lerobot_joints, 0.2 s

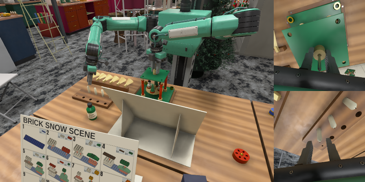R joints 97 50 -106 89 -102 75 -103, 696 -372 102, 24 -17 -96, 57 82 0, 33. L joints 109 19 -104 105 106 -79 65, 506 1 186, 0 0 -100, 30 95 0, 27. Torso joints 523. Base. Camera 1243 337 606, -69 -44 -57, -52 85 -3
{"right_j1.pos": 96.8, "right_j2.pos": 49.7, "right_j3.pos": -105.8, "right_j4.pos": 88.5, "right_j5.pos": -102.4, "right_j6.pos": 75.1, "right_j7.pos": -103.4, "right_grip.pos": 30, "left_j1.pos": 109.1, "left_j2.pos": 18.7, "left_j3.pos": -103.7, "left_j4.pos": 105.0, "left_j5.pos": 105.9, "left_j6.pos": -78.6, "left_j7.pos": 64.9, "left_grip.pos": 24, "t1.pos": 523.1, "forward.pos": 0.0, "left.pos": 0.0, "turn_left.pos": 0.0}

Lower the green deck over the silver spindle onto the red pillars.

{"right_j1.pos": 96.8, "right_j2.pos": 49.7, "right_j3.pos": -105.8, "right_j4.pos": 88.5, "right_j5.pos": -102.4, "right_j6.pos": 75.1, "right_j7.pos": -103.4, "right_grip.pos": 30, "left_j1.pos": 108.6, "left_j2.pos": 18.3, "left_j3.pos": -104.0, "left_j4.pos": 104.4, "left_j5.pos": 105.9, "left_j6.pos": -78.9, "left_j7.pos": 64.7, "left_grip.pos": 16, "t1.pos": 523.1, "forward.pos": 0.0, "left.pos": 0.1, "turn_left.pos": 0.0}
